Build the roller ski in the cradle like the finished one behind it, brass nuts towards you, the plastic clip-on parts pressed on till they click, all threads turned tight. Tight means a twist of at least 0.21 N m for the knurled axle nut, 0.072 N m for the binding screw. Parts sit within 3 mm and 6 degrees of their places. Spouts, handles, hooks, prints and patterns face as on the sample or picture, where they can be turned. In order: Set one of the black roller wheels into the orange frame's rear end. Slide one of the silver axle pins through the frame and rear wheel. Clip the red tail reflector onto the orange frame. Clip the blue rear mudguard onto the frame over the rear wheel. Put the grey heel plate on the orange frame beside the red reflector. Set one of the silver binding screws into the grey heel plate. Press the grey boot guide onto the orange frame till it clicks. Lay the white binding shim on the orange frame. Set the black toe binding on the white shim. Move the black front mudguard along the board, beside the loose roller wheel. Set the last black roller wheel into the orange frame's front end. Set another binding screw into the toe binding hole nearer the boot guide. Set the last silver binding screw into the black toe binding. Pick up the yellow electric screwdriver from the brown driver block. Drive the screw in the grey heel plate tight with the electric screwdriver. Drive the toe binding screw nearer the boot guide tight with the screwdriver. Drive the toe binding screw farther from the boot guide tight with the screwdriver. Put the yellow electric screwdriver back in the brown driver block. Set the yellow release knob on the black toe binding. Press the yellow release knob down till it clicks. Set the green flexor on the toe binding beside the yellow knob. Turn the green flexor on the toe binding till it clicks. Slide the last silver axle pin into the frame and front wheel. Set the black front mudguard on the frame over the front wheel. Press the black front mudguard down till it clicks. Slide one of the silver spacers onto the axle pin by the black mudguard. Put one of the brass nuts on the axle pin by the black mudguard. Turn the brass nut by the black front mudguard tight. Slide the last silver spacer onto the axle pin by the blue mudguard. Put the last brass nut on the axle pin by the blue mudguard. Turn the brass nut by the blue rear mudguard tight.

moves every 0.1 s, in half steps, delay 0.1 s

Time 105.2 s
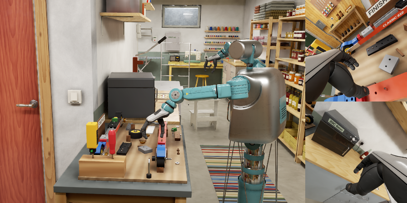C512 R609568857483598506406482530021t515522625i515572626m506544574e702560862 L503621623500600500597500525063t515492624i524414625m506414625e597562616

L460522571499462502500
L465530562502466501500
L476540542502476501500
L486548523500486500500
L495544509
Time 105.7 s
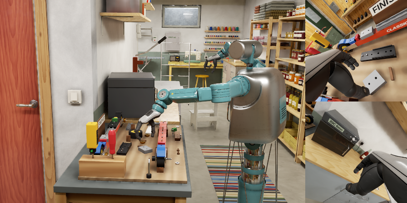C512 R608568857483598505406482530021t515522625i515572626m506544574e702560862 L493629640500600500585500553064t515493624i524414625m506413625e580568622

L499532502
L502518501
hold
hold
hold
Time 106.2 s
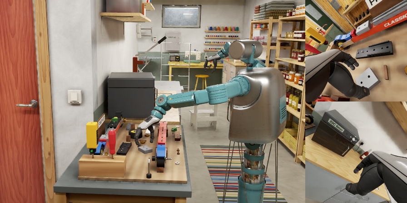C512 R608568857483598505406482530021t515522625i515572626m506544574e702560862 L493636641500600500583501555064t515493624i524414625m506413625e578569624

L498506499
L498512499
L499522502
L502528501501498498500
L500530500
L500528500
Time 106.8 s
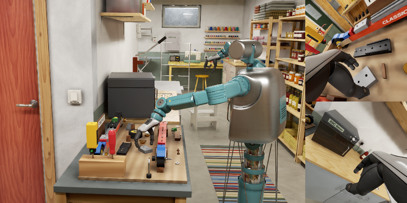C512 R608568857483598505406482530021t515522625i515572626m506544574e702560862 L493640642500600500583500556064t515493624i524414625m506413625e577570624

L500522500
L500514500
L500506500
hold
hold
